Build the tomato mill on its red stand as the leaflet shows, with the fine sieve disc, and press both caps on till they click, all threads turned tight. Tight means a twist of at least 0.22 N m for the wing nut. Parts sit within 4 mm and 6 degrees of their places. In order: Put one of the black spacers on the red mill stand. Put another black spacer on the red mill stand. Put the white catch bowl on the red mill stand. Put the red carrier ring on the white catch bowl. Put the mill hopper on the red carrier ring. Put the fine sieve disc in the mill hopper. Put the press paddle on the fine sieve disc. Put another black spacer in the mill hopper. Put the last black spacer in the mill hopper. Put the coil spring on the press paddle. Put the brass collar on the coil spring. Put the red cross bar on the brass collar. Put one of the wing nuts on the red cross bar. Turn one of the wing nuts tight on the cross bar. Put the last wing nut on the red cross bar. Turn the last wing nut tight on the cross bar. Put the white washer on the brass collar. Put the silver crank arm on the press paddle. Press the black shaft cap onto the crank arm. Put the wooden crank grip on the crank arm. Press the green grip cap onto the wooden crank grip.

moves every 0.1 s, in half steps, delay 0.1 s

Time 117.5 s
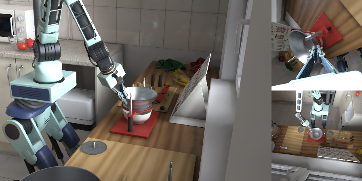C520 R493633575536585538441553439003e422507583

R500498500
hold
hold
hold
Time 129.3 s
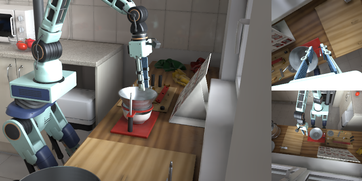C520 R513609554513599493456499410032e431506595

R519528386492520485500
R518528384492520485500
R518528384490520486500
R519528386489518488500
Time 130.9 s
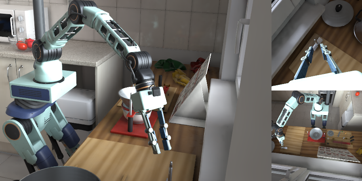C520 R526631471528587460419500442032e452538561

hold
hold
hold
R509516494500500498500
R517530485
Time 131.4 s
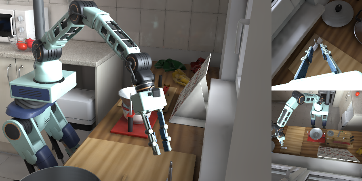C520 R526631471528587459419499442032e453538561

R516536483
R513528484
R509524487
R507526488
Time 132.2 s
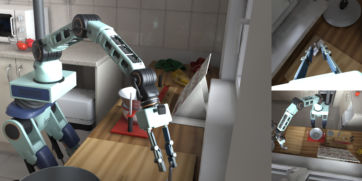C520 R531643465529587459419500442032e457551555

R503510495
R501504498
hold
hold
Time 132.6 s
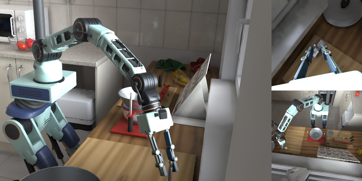C520 R532646464529587459419500442032e458554554

R500500500500500500475
hold
hold
hold
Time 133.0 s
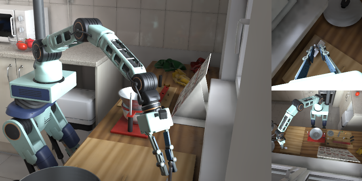C520 R532646464529587459419500442017e458554554

hold
hold
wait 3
R500502500e510502508
Re521504519
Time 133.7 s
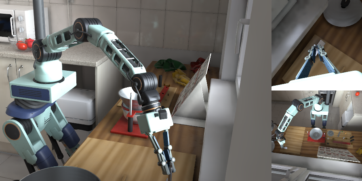C520 R532646464529587459419500442011e458554554

Re529508524
R500502502500500500500e531510525
Re529510524
Re527512524
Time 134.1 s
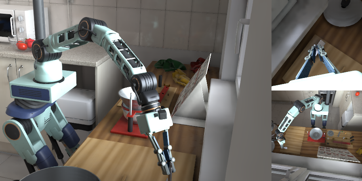C520 R532646464530586460419501442011e463555559

R502502501500500502500e529520524
Re529522524
Re527522524
R500504502e526524522
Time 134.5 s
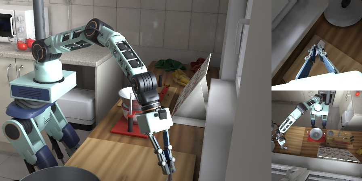C520 R532645464530587460419501442011e468558564

Re527528524
Re526532522
Re526536520
R500500502e523534517
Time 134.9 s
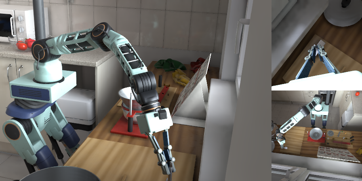C520 R532645464530586460419501442011e474564568

R501478506e513508517
R500450515e505478521
R491432546e507442554
R483434581e511422586
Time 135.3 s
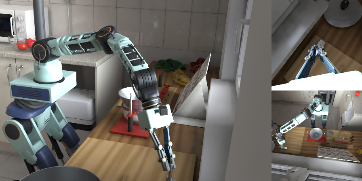C520 R532640465529586459419500442011e477565573

R478440600e506418604
R475448607e496422606
R474450610e487430604
R476450609e478434602
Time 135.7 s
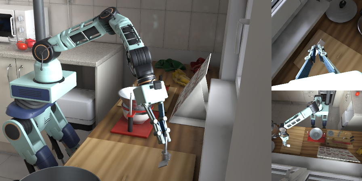C520 R528627485530586459419501442011e478547595

R476450611e472440602
R476450611e465446600
R475452612e457454600
R475450612
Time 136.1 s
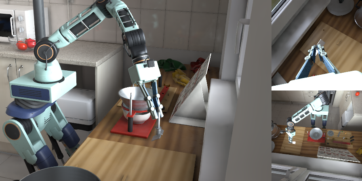C520 R523617510530586459419501442011e471533617

R475450612
R476452609e445476594
R476452609
R476450609500502502500
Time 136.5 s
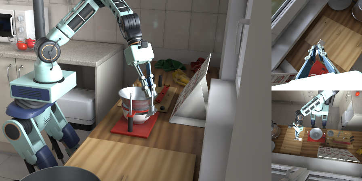C520 R518606534530586460419501442011e459525639

R477450611e439502592
R477452611e439512592
R477462613e438522588
R475476614e437530584
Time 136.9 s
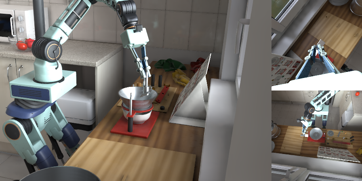C520 R513595558530586460418501442011e444525660

R478510609e443538576
R479546598e451542566
R483564579500502502500e462540553
R487566563502500501500e471532540
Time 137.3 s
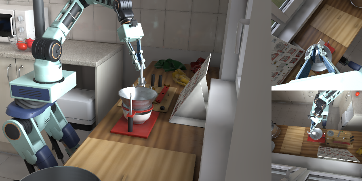C520 R508597582530586459418501442011e431533678

R491552539
R495536520
R498518507
hold
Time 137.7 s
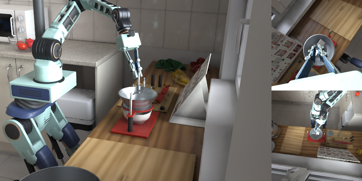C520 R506608591529587460418501443011e426538684

R500500500
hold
hold
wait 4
R500518500500500502500
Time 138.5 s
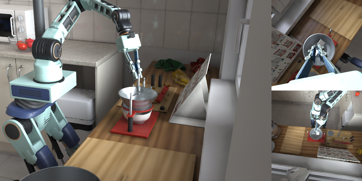C520 R506609592529587460418501443011e427538684

R500538502502500501500
R500542502502500501500
R500534500
R500526500
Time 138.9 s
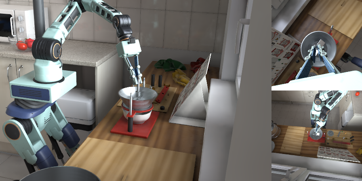C520 R506617592528588461418501443011e429538683

R500520500
R498516500
R498516500
R500518500502500500500
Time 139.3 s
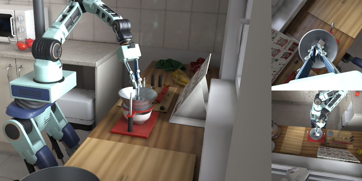C520 R506621592528588461418501442011e430538683

R500518500
R500516500e507510502
R500514502e507510502
R500510502
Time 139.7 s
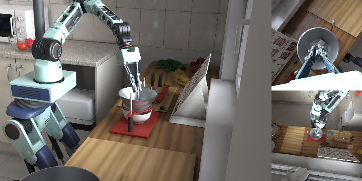C520 R506625592528588462418501443011e431539682

hold
hold
R500500500
hold
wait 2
